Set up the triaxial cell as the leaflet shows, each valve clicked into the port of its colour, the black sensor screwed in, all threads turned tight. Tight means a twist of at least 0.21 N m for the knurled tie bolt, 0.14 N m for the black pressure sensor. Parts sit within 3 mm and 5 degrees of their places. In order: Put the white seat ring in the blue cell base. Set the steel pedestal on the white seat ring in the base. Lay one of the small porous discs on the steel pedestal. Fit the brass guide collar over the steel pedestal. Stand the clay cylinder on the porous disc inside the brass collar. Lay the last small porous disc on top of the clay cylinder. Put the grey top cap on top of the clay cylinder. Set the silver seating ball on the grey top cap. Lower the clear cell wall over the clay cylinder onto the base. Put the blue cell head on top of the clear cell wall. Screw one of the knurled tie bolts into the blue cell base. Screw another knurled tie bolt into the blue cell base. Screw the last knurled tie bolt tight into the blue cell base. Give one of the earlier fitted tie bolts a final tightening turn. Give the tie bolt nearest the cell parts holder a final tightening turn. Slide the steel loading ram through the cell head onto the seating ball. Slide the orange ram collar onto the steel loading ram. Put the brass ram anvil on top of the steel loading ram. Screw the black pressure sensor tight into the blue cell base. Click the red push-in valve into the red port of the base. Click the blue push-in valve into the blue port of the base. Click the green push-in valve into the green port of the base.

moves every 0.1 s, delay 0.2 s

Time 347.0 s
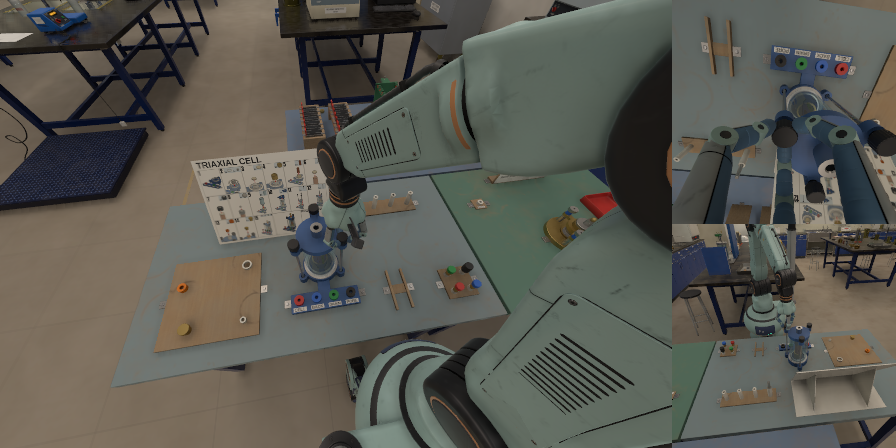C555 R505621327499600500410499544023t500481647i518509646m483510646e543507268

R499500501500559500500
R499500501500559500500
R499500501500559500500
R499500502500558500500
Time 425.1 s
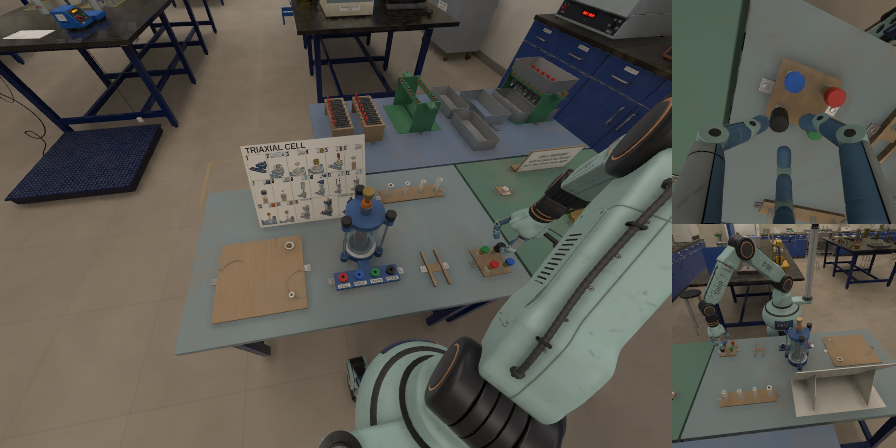C555 R641659345500600501400500501040t500472647i525514647m476514646e596536301

R500500500
R501501500
R503507501
R505512501
R504515501
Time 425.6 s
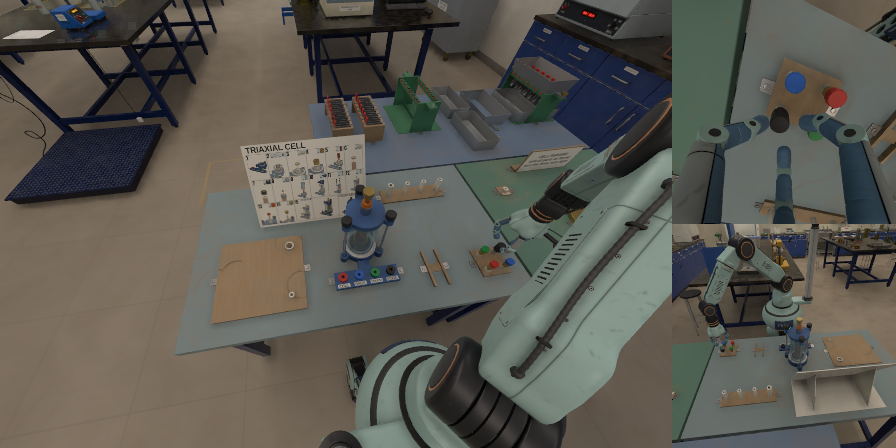C555 R641659346500600501400500501040t500472647i525514647m476514646e597536302

R502514500
R500508500
hold
hold
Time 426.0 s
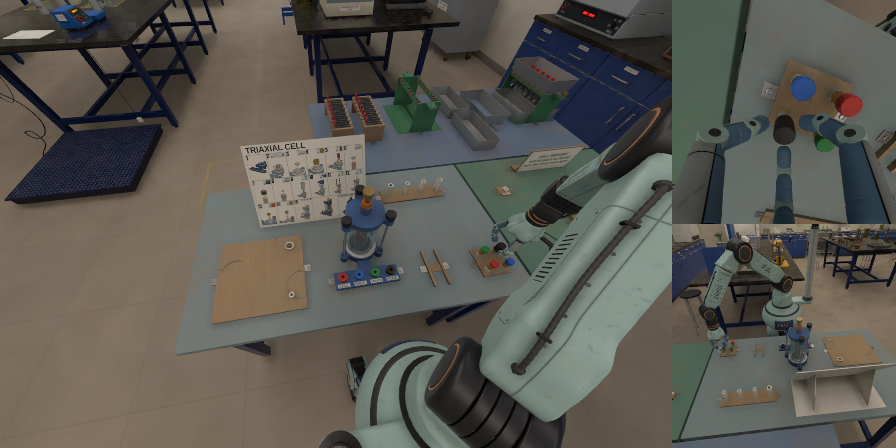C555 R643665346500600501400500501040t500472647i525514647m476514646e599540304

hold
Rt500505500i495497500m503498501
hold
Rt500505500i495497500m504498500
Rt500505500i495497500m505497500
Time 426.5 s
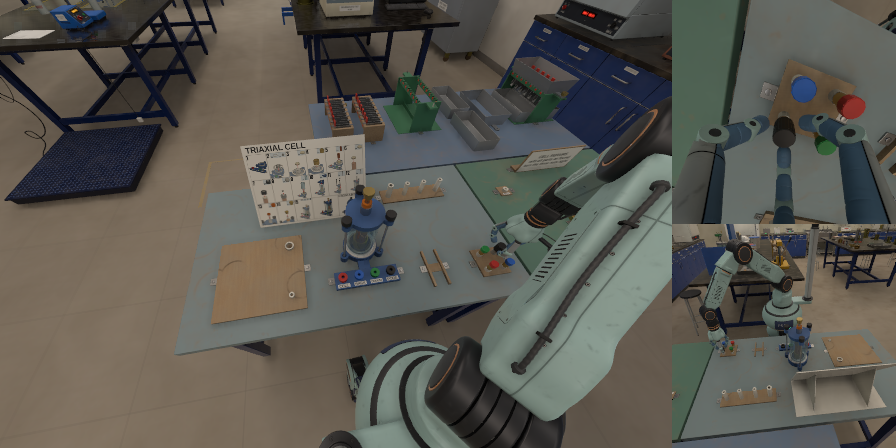C555 R642665346500600501400500501036t500475647i522513647m477513647e599540304

Rt500505500i495497500m505497500
Rt500505500i495497500m505497500
Rt500505500i495497500m501500500
Rt500503498i494497497m506497497
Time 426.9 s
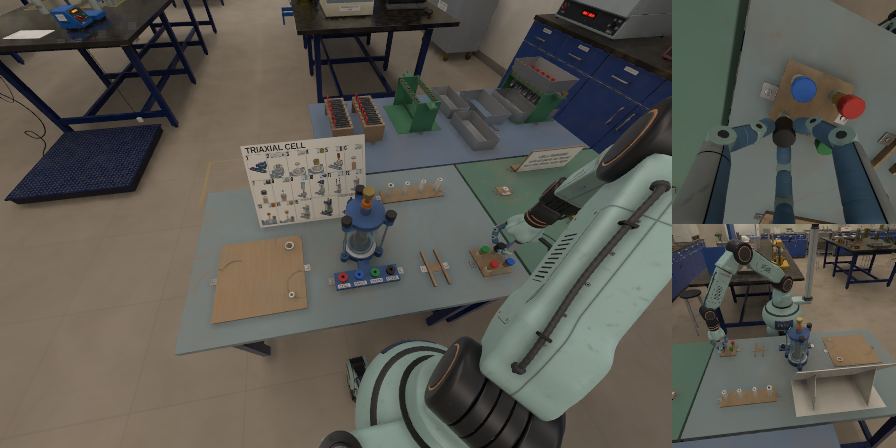C555 R642665346500600501400500501024t500481647i517509647m482510647e599540304

Rt500507496i489494494m511494494
Rt500510494i486492491m516491491
Rt500510495m515492492
Rm514492493
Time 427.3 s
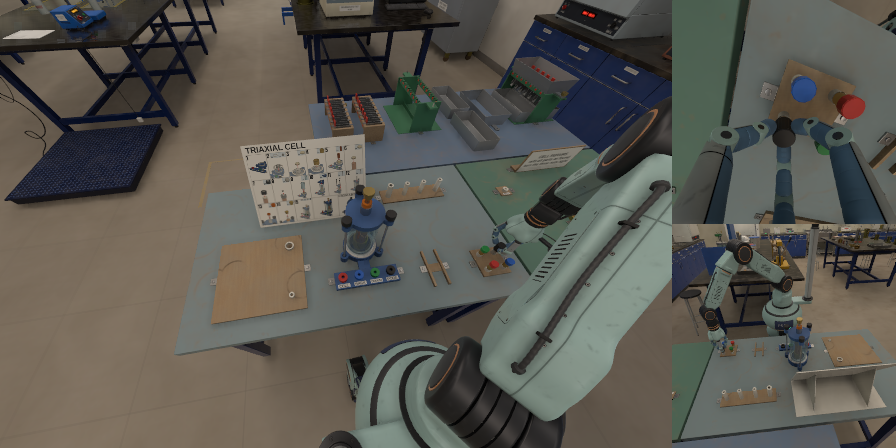C555 R642666346500600501400500501021t500482646i515509647m483510647e599540304

hold
hold
R500491500
R499480500
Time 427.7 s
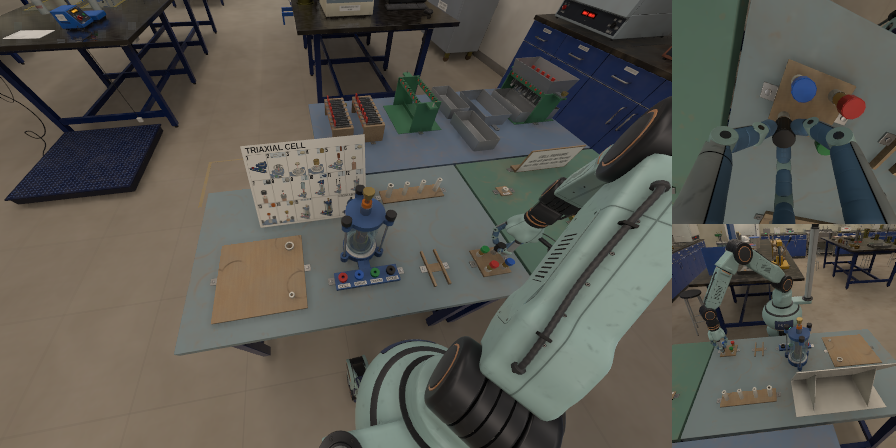C555 R642666346500600501400500501021t500482646i515508646m483509646e599540304

R494468499500498500500
R487460498500495500500
R473465495499489500500
R459476492499484500500
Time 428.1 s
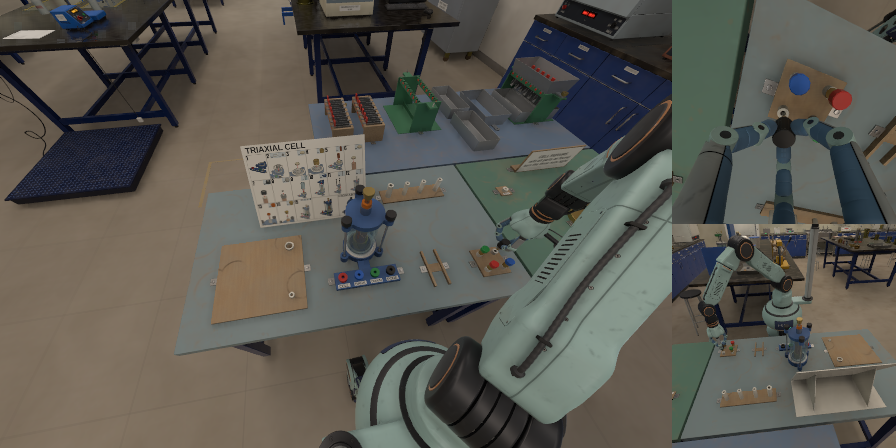C555 R641655345500600502400500499021t500482646i515508646m483509646e593532299

R450488491500480500500
R446497490500479500500
R446502489500479500500
R447504489500479501500
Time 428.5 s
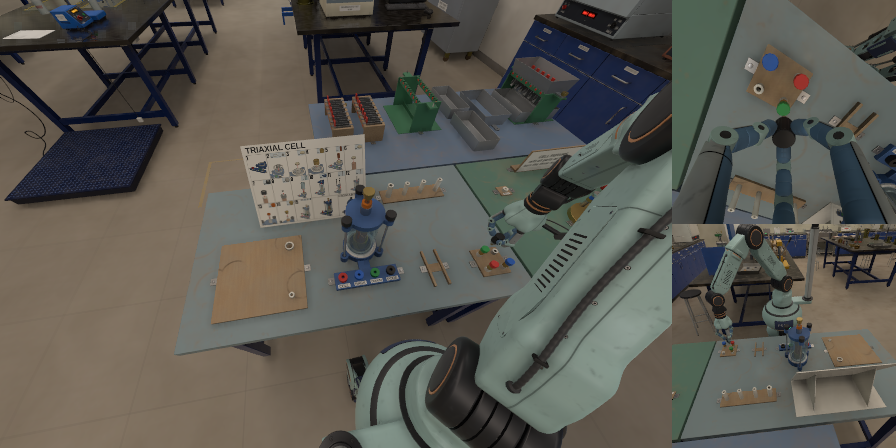C555 R623646342501600501403501474020t500482646i515508646m483509646e580522294

R448504490499480501500
R446504490499479501500
R447504490500479501500
R448504490500480501500
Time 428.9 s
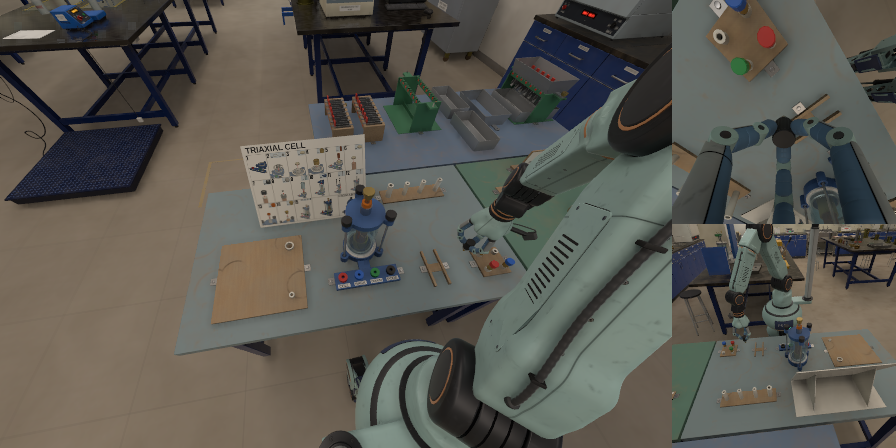C555 R599648337501600501416501445020t500482646i515508646m483509646e569517291

R447504489500480500500
R447504490500479500500
R447504490500479501500
R448505490500480501500
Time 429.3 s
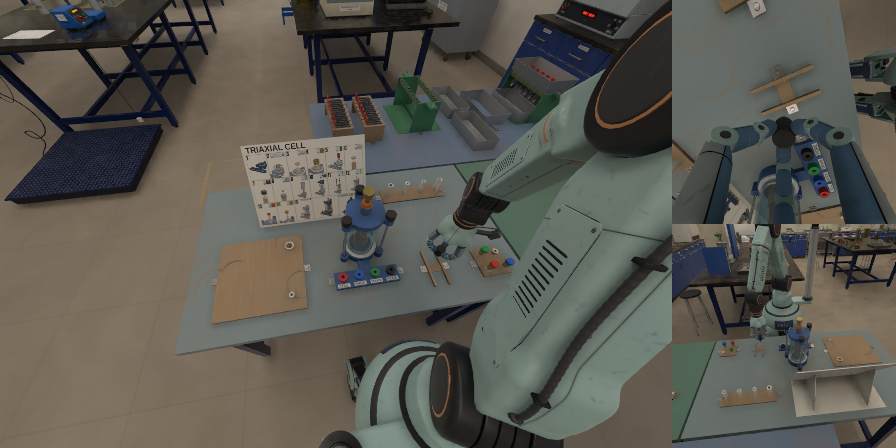C555 R575650333501600501437502422020t500482646i515508646m483509646e559514288

R452506491500481501500
R457506492499483501500
R470508495499489501500
R484509497500494501500
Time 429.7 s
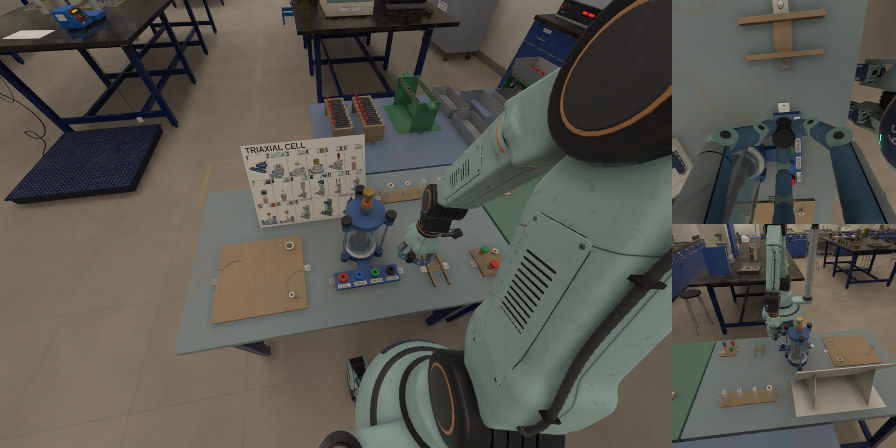C555 R553653329501600501464501407020t500482646i515508646m483509646e551513287

R494509499
R498507500
R500504501
hold
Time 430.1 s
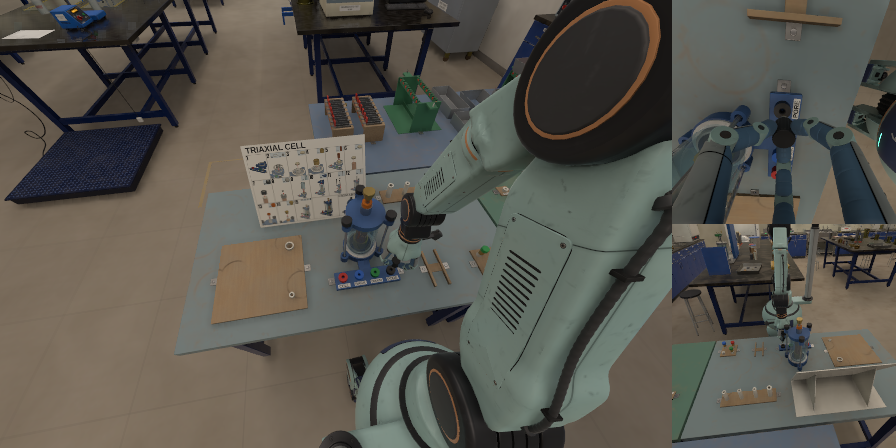C555 R547656327500600501472501404020t500482646i515508646m483509646e549515291

hold
hold
R500501500
R501502501
R501503501
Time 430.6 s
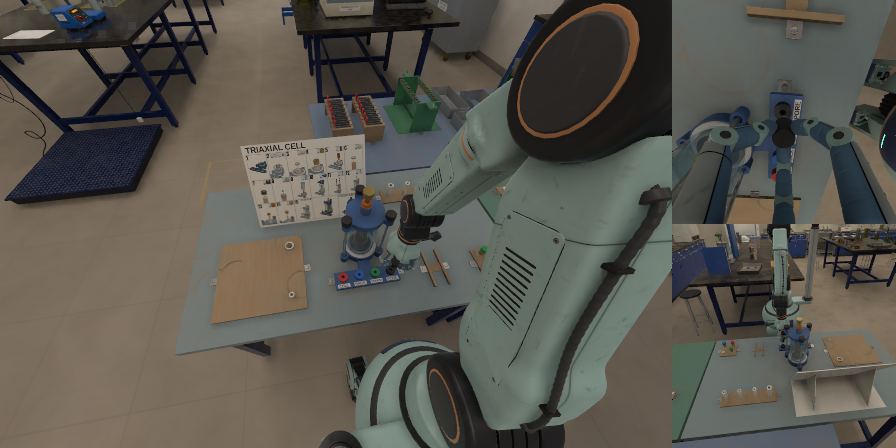C555 R547657327500600501471501404020t500482646i515508646m483509646e549515291

R501503502
R501503501
R501504500
R500505500
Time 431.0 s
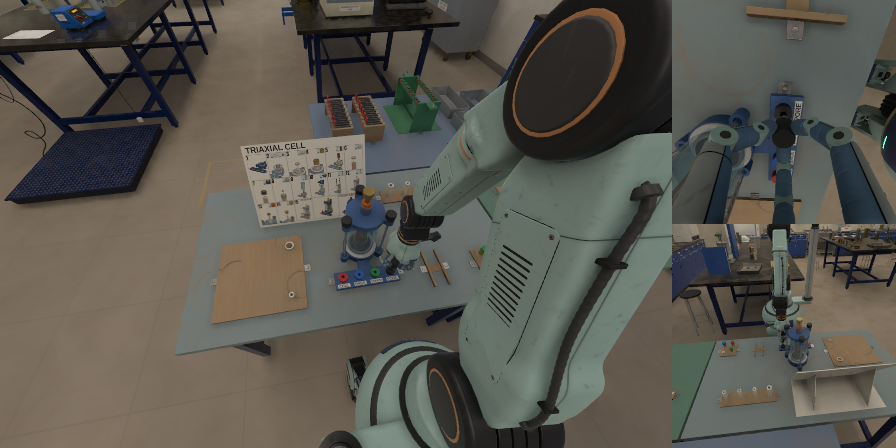C555 R547658328500600501471501404020t500482646i515508646m483509646e549516293

R500505500
R500505500
R500504500
R500504500
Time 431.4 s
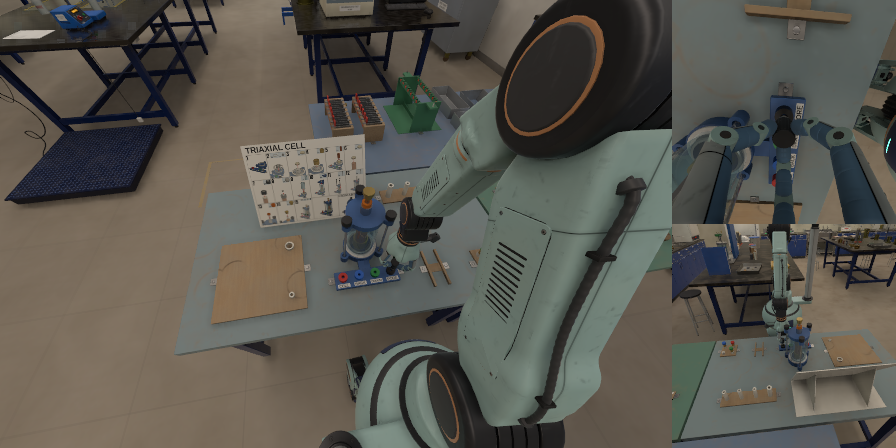C555 R547661328500600501471501404020t500482646i515508646m483509646e549517295

R500505500
R500505500
R500506500
R500504500
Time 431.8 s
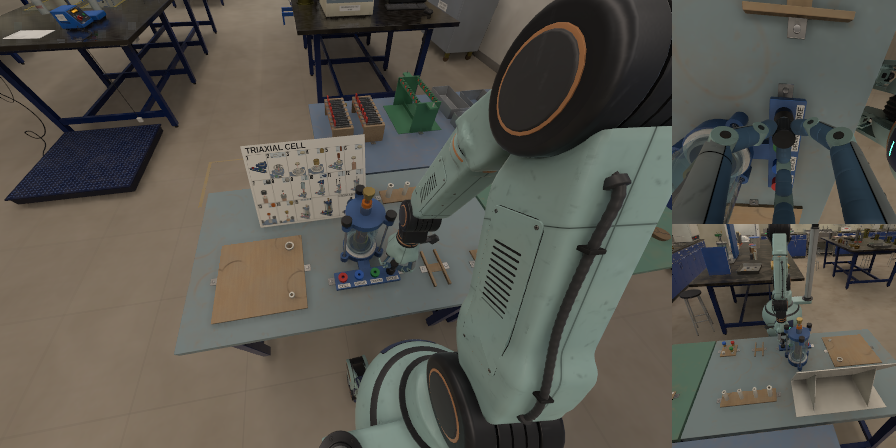C555 R547663328500600501471501404020t500482646i515508646m483509646e549519297

hold
R501499500
hold
R501500500
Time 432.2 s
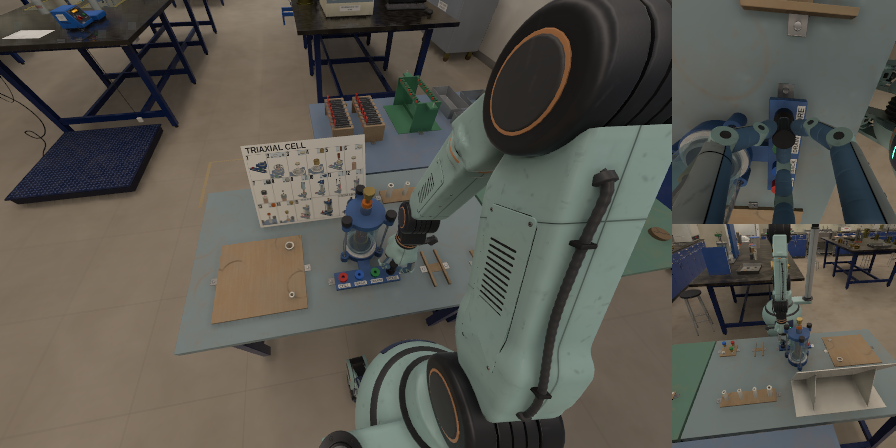C555 R547664328500600501471501404020t500483646i515509646m483509646e549519298

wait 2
Ri487493493m515493493
R501500500500512500500t500512495i483491491m519491490
R501500500500533500500t499513494i482490490m520490489
R501500500500548500500
R501500500500554500500i482490489m520489489
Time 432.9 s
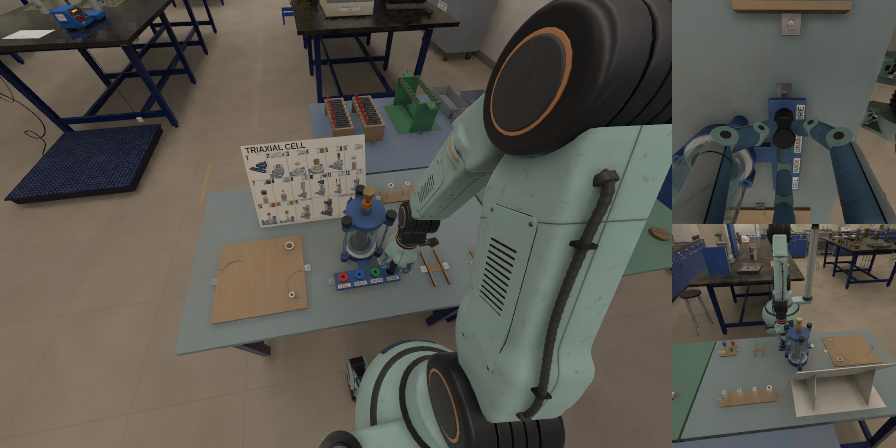C555 R547664328500600501451501413020t500483646i515509646m483510646e549519298

R501500500499554500500
R501500500499554500500
R500500500500555500500
R500500500500554500500
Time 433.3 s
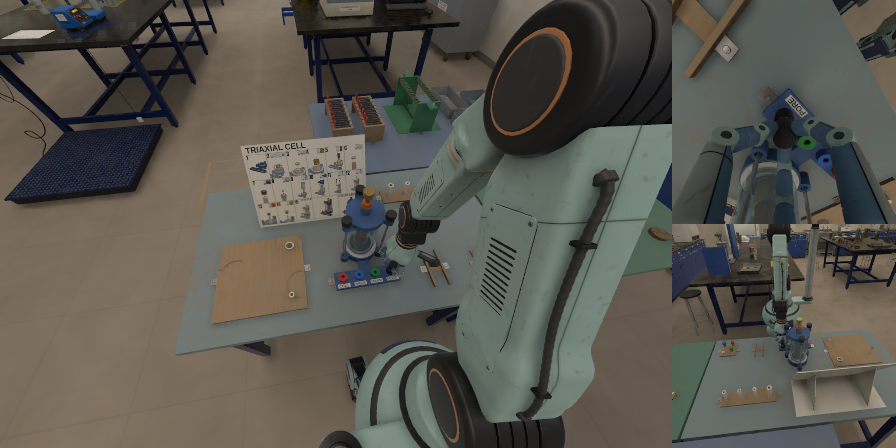C555 R547664328499600500403499475020t500484645i515509646m484511646e549519298

R501500501499554500500
R501500501499554500500
R500500501500553500500
R500500501500553500500i479492489m517487490
